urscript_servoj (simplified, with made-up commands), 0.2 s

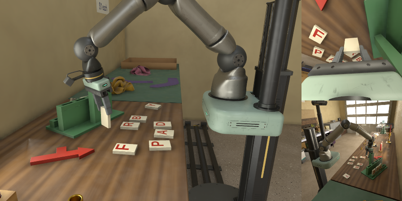R joints -16 43 16 88 -17 64 -9, 525 226 103, -16 -18 -97, 74 -67 0, 49. Torso joints 457. Base. Camera 275 971 374, 10 -95 -30, -99 -11 0
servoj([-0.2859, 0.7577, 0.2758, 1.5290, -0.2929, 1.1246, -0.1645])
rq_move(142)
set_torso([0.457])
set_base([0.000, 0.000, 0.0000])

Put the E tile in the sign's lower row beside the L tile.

servoj([-0.2660, 0.7418, 0.3354, 1.4544, -0.3787, 1.1291, -0.4252])
rq_move(165)
